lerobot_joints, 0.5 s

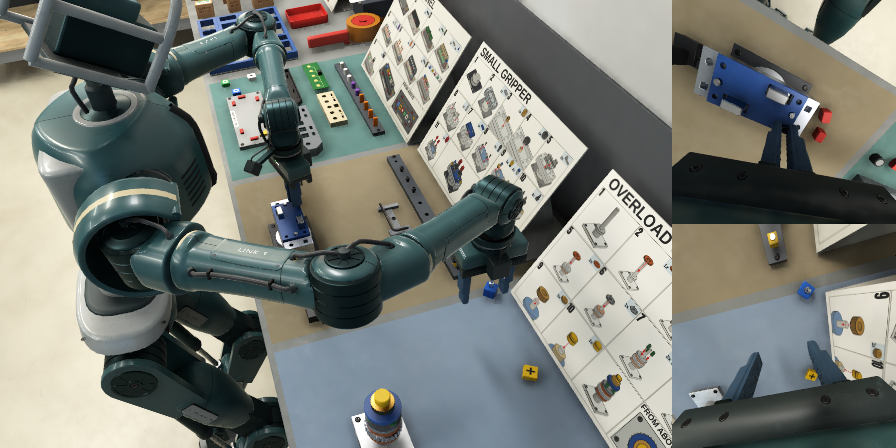R joints 98 39 -107 71 -81 80 -60, 568 -282 108, 0 -1 -100, 100 0 0, 63. L joints 87 34 -96 129 -97 86 -70, 310 89 87, 1 0 -100, -25 97 0, 9. Torso joints 411. Base. Camera 200 -889 938, 14 71 -69, 96 -26 -7
{"right_j1.pos": 97.6, "right_j2.pos": 39.4, "right_j3.pos": -107.3, "right_j4.pos": 70.9, "right_j5.pos": -80.6, "right_j6.pos": 80.4, "right_j7.pos": -60.2, "right_grip.pos": 57, "left_j1.pos": 86.5, "left_j2.pos": 34.4, "left_j3.pos": -95.5, "left_j4.pos": 129.3, "left_j5.pos": -97.3, "left_j6.pos": 86.3, "left_j7.pos": -70.5, "left_grip.pos": 8, "t1.pos": 411.0, "forward.pos": 0.0, "left.pos": 0.0, "turn_left.pos": 0.0}

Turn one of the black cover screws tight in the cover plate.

{"right_j1.pos": 97.6, "right_j2.pos": 39.5, "right_j3.pos": -107.3, "right_j4.pos": 70.9, "right_j5.pos": -80.6, "right_j6.pos": 80.3, "right_j7.pos": -60.2, "right_grip.pos": 57, "left_j1.pos": 89.0, "left_j2.pos": 32.2, "left_j3.pos": -98.3, "left_j4.pos": 129.0, "left_j5.pos": -96.2, "left_j6.pos": 84.1, "left_j7.pos": -133.4, "left_grip.pos": 0, "t1.pos": 411.3, "forward.pos": 0.1, "left.pos": -0.2, "turn_left.pos": 0.0}
